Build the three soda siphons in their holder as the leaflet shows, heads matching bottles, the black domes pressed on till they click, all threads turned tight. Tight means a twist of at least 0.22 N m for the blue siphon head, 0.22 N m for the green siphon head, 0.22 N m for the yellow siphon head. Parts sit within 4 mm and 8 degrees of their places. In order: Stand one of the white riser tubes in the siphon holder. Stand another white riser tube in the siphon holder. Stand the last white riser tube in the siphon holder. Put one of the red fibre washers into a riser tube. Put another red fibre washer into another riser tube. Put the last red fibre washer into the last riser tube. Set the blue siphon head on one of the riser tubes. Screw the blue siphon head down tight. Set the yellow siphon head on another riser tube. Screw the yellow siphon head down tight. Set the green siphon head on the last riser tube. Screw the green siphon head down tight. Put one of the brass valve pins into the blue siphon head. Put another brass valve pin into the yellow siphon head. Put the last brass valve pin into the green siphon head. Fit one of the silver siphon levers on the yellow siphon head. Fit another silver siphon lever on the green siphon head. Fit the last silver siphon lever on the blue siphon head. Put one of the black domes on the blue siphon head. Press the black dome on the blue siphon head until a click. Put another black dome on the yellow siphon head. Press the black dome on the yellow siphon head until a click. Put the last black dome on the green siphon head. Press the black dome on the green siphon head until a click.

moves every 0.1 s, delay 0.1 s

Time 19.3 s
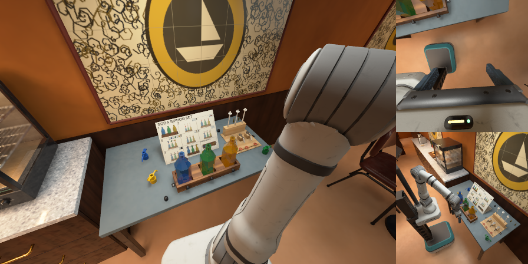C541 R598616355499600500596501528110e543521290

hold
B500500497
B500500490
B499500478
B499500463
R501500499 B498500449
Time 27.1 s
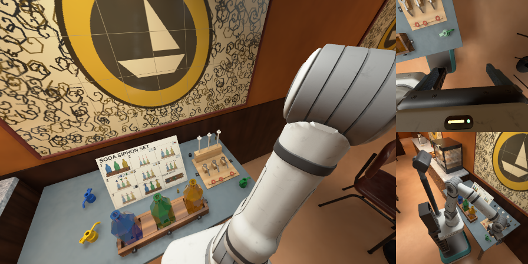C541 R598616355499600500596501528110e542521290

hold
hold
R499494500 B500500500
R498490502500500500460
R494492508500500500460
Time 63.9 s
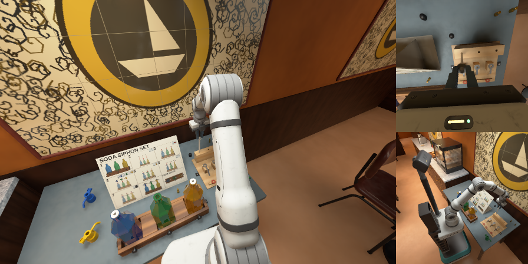C541 R502656414500600500591500542012e516545338

hold
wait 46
R500493500
R500484500
R500470499
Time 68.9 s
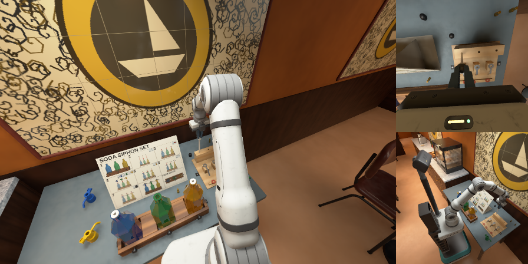C541 R502655414500600500591500542009e516545338

R500460499
R499450497
R498445494
R496443490
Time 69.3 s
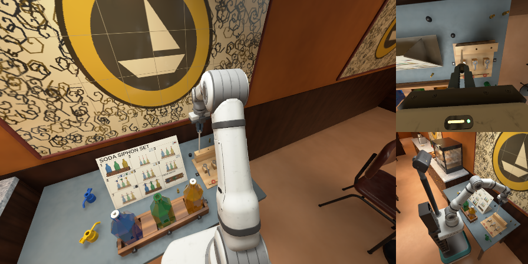C541 R502639414500600500591500542009e517539332

R494444486
R492446482
R491447478
R490449475
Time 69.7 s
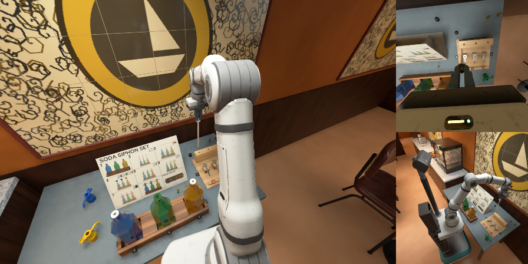C541 R500616409500600500591500542009e517532320

R488451472
R485456467
R483462461
R481471455
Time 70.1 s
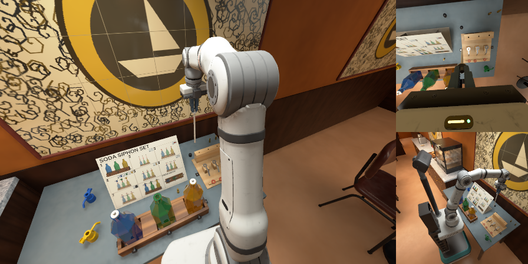C541 R495595397500600500591500542009e518525307

R480479451
R478488449
R477495448
R477499447
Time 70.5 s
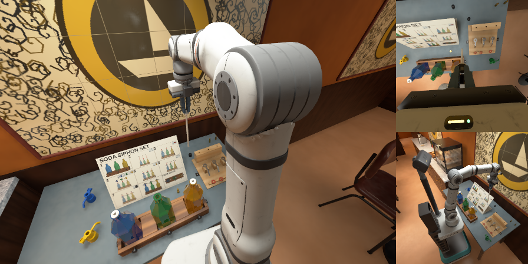C541 R486585377500600500591500542009e520520290

R477500447500500501500
R476500447
R476500447
R476500447
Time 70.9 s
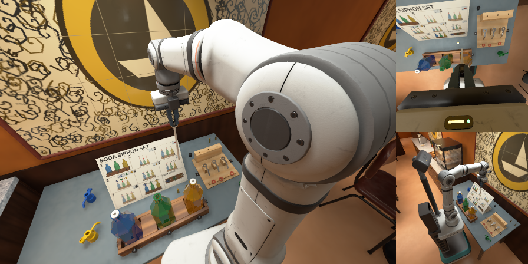C541 R476585354500600501591500542009e525518275

R477500448
R478500450
R479500453
R482500460
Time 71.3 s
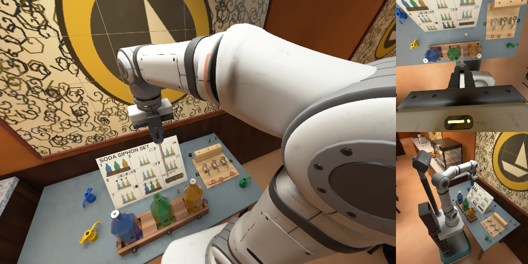C541 R467585332500600501591499542009e532519266

R485502468
R490506480
R494509489
R497507495
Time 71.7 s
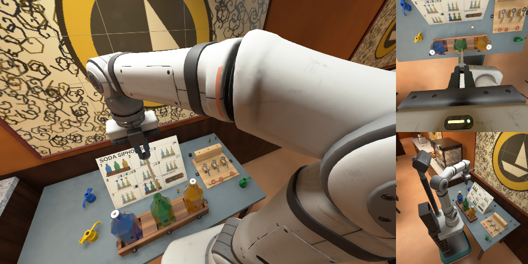C541 R461586319500600501591499542009e537519265

R499504498
hold
hold
hold
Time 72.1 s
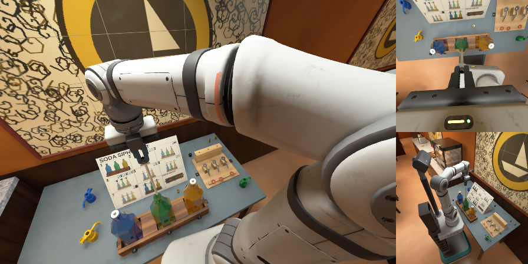C541 R461588317500600500591500542009e537519265

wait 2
R499505501
R498511501
R498514501
R499515500
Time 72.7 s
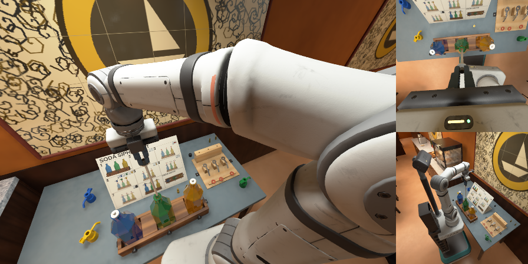C541 R460591317500600500591500542009e536519265

R500519500
R500523500
R500532500
R500540500
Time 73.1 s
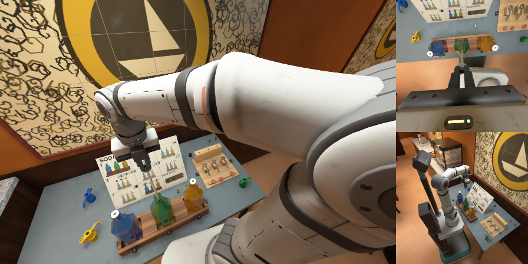C541 R460600317500600500591500542009e535519266

R500545500
R500547500
R500547500
R500546500
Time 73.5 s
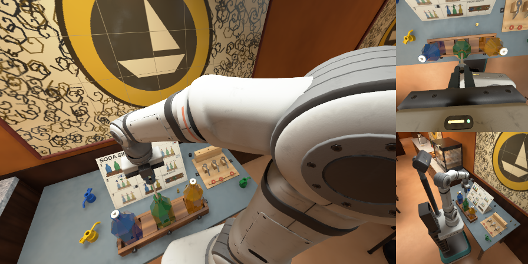C541 R460619317500600500591500542009e530518270

R500541500
R500535500
R500526500
R500518500
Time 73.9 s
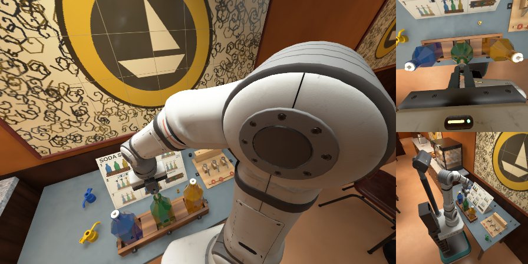C541 R460636317500600500591499542009e521519276

R500510500
hold
hold
R500500500
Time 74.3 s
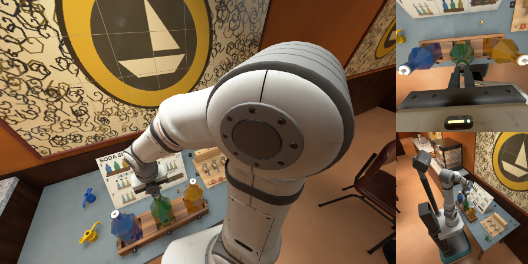C541 R460640317500600500591500542009e518519278

R500500500
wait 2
R500500500
R501502500
R501504500
R500504500
R500504500
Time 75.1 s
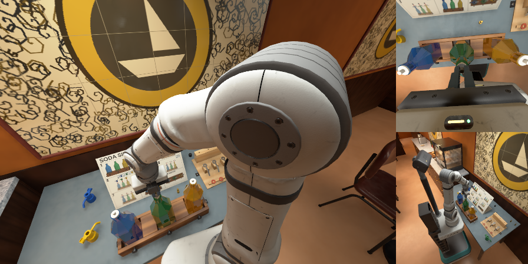C541 R460641317500600500591500542009e517519278

R500505500
R500505500
R500505500
R500505500
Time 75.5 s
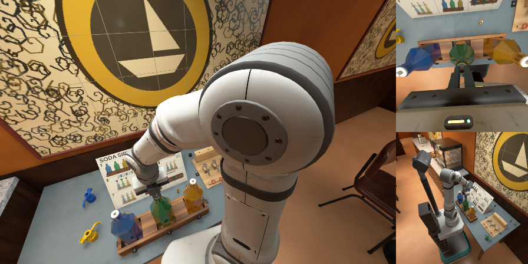C541 R460643317500600500591500542009e516519279

R500505500
R500504500
R500504500
R500500500
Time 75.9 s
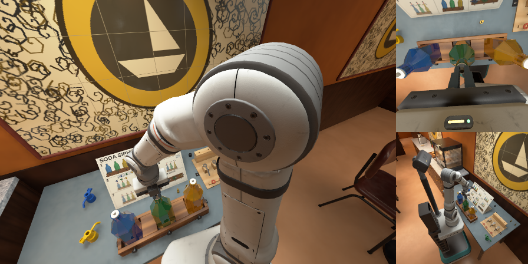C541 R460644317500600500591500542009e514520280

hold
hold
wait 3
R500500500500500500515
hold
